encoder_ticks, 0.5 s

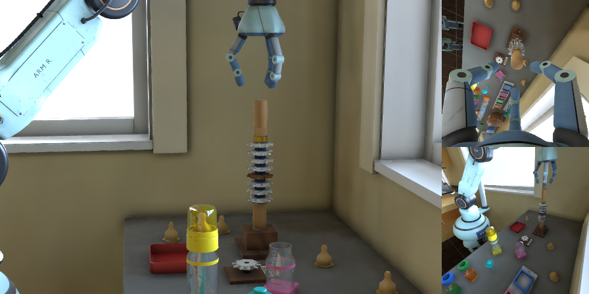R joints -18 26 47 -3 97 31, 532 158 1150, 0 0 -100, 97 -25 0, 61, tips 0 -41 147, 33 19 147, -33 19 147. Torso joints 200. Camera 77 -1182 1261, 26 95 -18, 96 -27 0
1847,2345,2585,2014,3149,2405,61,0,-41,147,33,19,147,-33,19,147,200

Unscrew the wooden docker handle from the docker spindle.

1846,2362,2556,2013,3164,2433,52,0,-36,146,31,18,147,-31,18,147,200
